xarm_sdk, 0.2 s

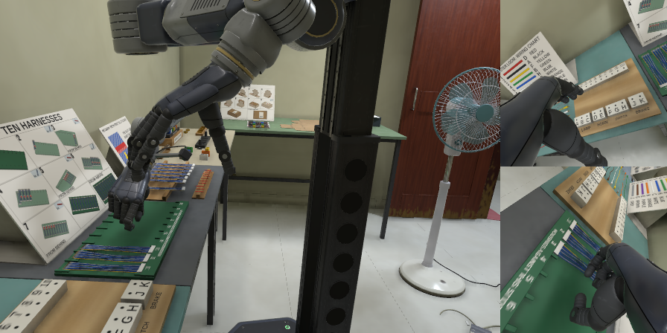R 421 66 35, 12 -2 -99, 21 98 0, 15, tips 17 25 106, 17 68 108, 6 44 73, -10 40 64, -21 39 58. L 302 381 274, 0 0 -100, -100 0 0, 96, tips 15 12 123, 21 -106 124, 4 -106 125, -13 -107 122, -28 -104 102. Base. Camera 307 833 411, -19 -94 -28, -98 19 4
right.set_servo_cartesian([420.6, 65.6, 34.9, 180.0, 7.0, 168.2])
right.set_gripper_position(137)
right.move_thumb(17.0, 25.4, 106.5)
right.move_index(17.0, 68.1, 108.2)
right.move_middle(6.4, 43.6, 73.2)
right.move_ring(-10.0, 40.2, 64.1)
right.move_little(-21.3, 38.9, 58.0)
left.set_servo_cartesian([302.2, 381.5, 273.6, 179.9, 0.0, -90.0])
left.set_gripper_position(850)
left.move_thumb(15.0, 12.0, 123.1)
left.move_index(21.1, -105.7, 124.2)
left.move_middle(4.0, -106.2, 125.3)
left.move_ring(-12.5, -106.9, 121.5)
left.move_little(-28.1, -104.4, 102.2)
base.move(0.0, 0.0, 0.0)

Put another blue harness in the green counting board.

right.set_servo_cartesian([411.6, 14.1, 35.3, 179.8, 6.0, 168.6])
right.set_gripper_position(139)
right.move_thumb(16.3, 24.7, 106.5)
right.move_index(16.7, 68.1, 108.1)
right.move_middle(6.4, 44.0, 73.7)
right.move_ring(-10.0, 40.2, 65.5)
right.move_little(-21.7, 39.4, 58.7)
left.set_servo_cartesian([302.1, 381.1, 273.9, 179.9, 0.1, -90.0])
base.move(-0.2, -0.1, 0.0)
